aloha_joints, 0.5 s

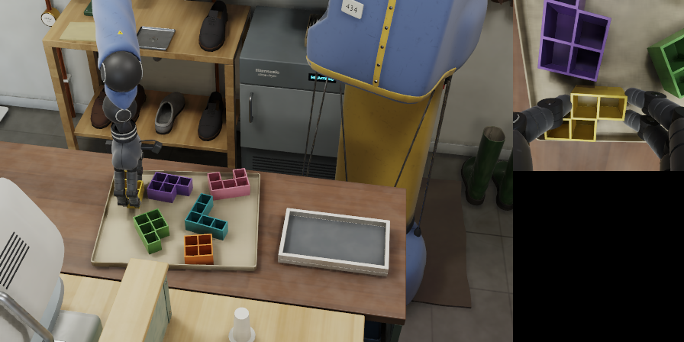R joints 109 43 -122 99 -70 11 116, 788 -328 43, 0 0 -100, 88 47 0, 62, tips 0 -43 176, 15 41 178, -15 41 178. Torso joints 698. Base. Camera 1671 592 1266, -62 -39 -68, -53 85 1
[1.902, 0.759, -2.127, 1.732, -1.214, 0.184, 2.023, 0.40, 0.000, -0.043, 0.176, 0.015, 0.041, 0.178, -0.015, 0.041, 0.178, 0.698, 0.000, 0.000, 0.000]

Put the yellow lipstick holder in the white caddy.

[1.936, 0.763, -2.104, 1.741, -1.256, 0.211, 2.025, 0.31, 0.000, -0.030, 0.174, 0.015, 0.031, 0.177, -0.015, 0.031, 0.177, 0.698, 0.000, 0.000, 0.000]
